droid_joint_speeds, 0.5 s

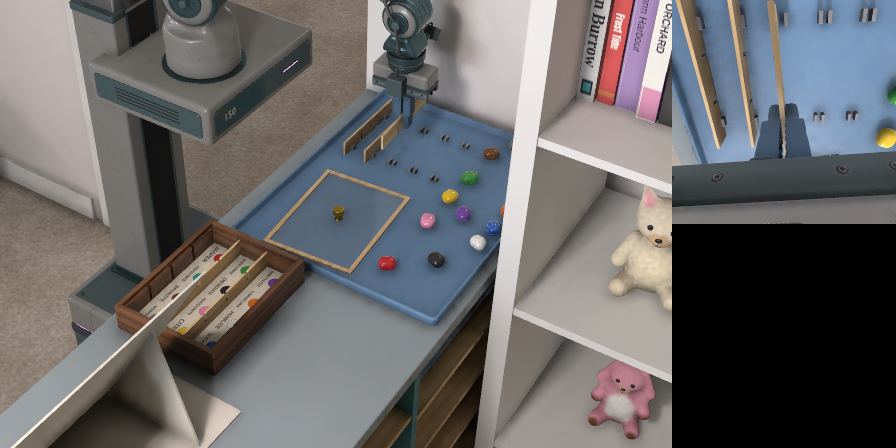R joints -15 27 -6 122 6 30 91, 473 70 81, 1 0 -100, 100 5 1, 3. Torso joints 493. Base. Camera 1302 -1418 1291, -42 63 -65, 84 55 0

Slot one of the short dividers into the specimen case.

[0.63, -0.15, 0.09, 0.04, -0.11, 0.12, -1.13, 1.00, 0.000, 0.000, 0.000, 0.000]
